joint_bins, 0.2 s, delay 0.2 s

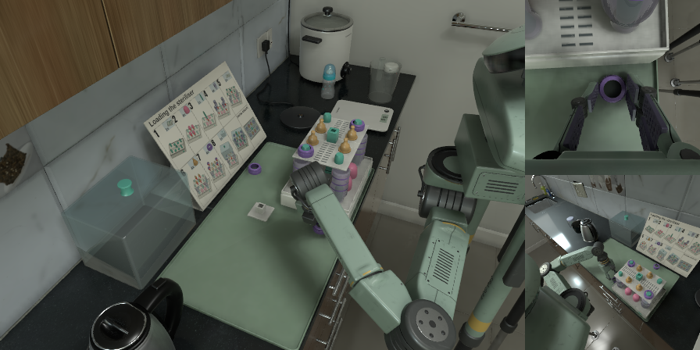R joints -83 86 73 135 62 90 50, 513 3 893, -11 -39 -91, -97 26 0, 42. Torso joints 617. Base. Camera 461 786 1701, 20 -75 -64, -97 -24 -2

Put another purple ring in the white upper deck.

133 140 107 118 107 136 123 64 128 128 128 128
